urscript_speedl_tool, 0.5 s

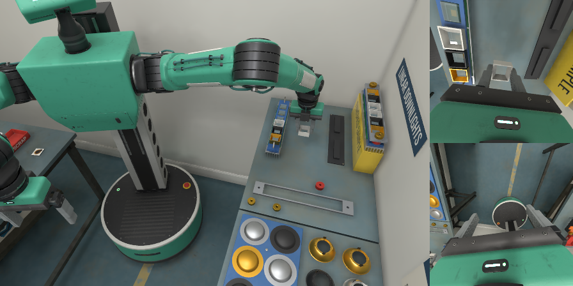R -401 519 291, 0 100 0, -100 0 -3, 110. L 303 749 771, 9 100 -4, 93 -10 -36, 39. Base. Camera 1633, -4 72 69, 100 6 0

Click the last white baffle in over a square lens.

speedl(in_tool([0.000, 0.000, 0.000, 0.00, 0.00, 0.00]), a=5) # right
rq_move(0) # right
speedl(in_tool([0.144, -0.172, -0.007, 0.00, 0.01, -0.08]), a=5) # left
rq_move(183) # left
set_base([0.000, 0.000, 0.000])
